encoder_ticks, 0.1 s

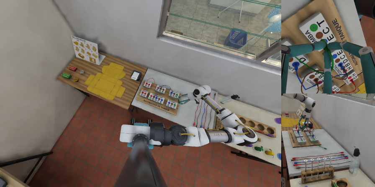R joints 84 90 -102 119 104 -71 -77, 355 -400 192, -11 36 -93, -17 91 38, 6, tips 0 -13 201, 6 2 201, -9 4 202. Torso joints 511. Base. Camera 30 -8 1208, 36 3 -93, 8 -100 -1
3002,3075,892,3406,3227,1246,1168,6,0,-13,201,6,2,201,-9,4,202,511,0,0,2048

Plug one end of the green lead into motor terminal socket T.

2939,3031,853,3367,3196,1341,1143,0,0,-8,199,5,1,200,-5,-2,200,511,0,0,2048
